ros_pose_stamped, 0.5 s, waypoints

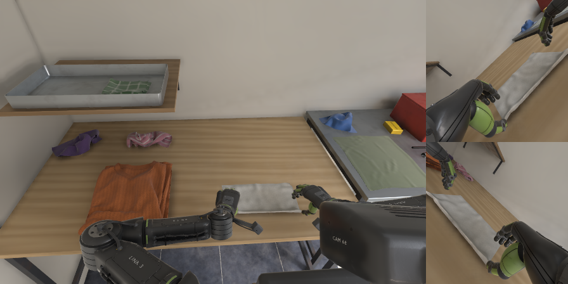R 431 -136 56, 31 11 -94, 90 29 33, 46, tips 15 17 124, 21 77 125, 4 78 125, -13 78 122, -28 80 109. L 432 119 54, 32 -10 -94, -90 29 -33, 46, tips 14 -17 124, 21 -77 125, 4 -78 125, -13 -78 122, -28 -80 109. Base. Camera -46 231 777, 76 -6 -65, -6 -100 1
right_pose: {position: {x: 0.4309, y: -0.1363, z: 0.0563}, orientation: {x: 0.579, y: 0.798, z: 0.136, w: 0.096}}
right_gripper: {position: 0.0459}
right_thumb: {thumb_x: 0.0150, thumb_y: 0.0167, thumb_z: 0.1243}
right_index: {index_x: 0.0211, index_y: 0.0775, index_z: 0.1254}
right_middle: {middle_x: 0.0038, middle_y: 0.0778, middle_z: 0.1253}
right_ring: {ring_x: -0.0125, ring_y: 0.0782, ring_z: 0.1215}
right_little: {little_x: -0.0278, little_y: 0.0803, little_z: 0.1095}
left_pose: {position: {x: 0.4316, y: 0.1187, z: 0.0545}, orientation: {x: -0.580, y: 0.797, z: -0.135, w: 0.102}}
left_gripper: {position: 0.0459}
left_thumb: {thumb_x: 0.0145, thumb_y: -0.0166, thumb_z: 0.1241}
left_index: {index_x: 0.0211, index_y: -0.0772, index_z: 0.1254}
left_middle: {middle_x: 0.0039, middle_y: -0.0778, middle_z: 0.1254}
left_ring: {ring_x: -0.0126, ring_y: -0.0781, ring_z: 0.1218}
left_little: {little_x: -0.0276, little_y: -0.0799, little_z: 0.1094}
base: {forward: 0.0000, left: 0.0000, turn_left: 0.000}

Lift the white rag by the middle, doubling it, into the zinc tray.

right_pose: {position: {x: 0.4483, y: -0.1465, z: 0.0918}, orientation: {x: 0.528, y: 0.843, z: 0.088, w: 0.052}}
right_gripper: {position: 0.0599}
right_thumb: {thumb_x: 0.0150, thumb_y: 0.0102, thumb_z: 0.1243}
right_index: {index_x: 0.0211, index_y: 0.0838, index_z: 0.1254}
right_middle: {middle_x: 0.0038, middle_y: 0.0846, middle_z: 0.1253}
right_ring: {ring_x: -0.0125, ring_y: 0.0843, ring_z: 0.1215}
right_little: {little_x: -0.0278, little_y: 0.0871, little_z: 0.1095}
left_pose: {position: {x: 0.4489, y: 0.1294, z: 0.0901}, orientation: {x: -0.528, y: 0.842, z: -0.090, w: 0.058}}
left_gripper: {position: 0.0599}
left_thumb: {thumb_x: 0.0151, thumb_y: -0.0101, thumb_z: 0.1241}
left_index: {index_x: 0.0211, index_y: -0.0837, index_z: 0.1254}
left_middle: {middle_x: 0.0039, middle_y: -0.0846, middle_z: 0.1254}
left_ring: {ring_x: -0.0126, ring_y: -0.0844, ring_z: 0.1218}
left_little: {little_x: -0.0276, little_y: -0.0864, little_z: 0.1094}
base: {forward: 0.0000, left: 0.0002, turn_left: 0.000}
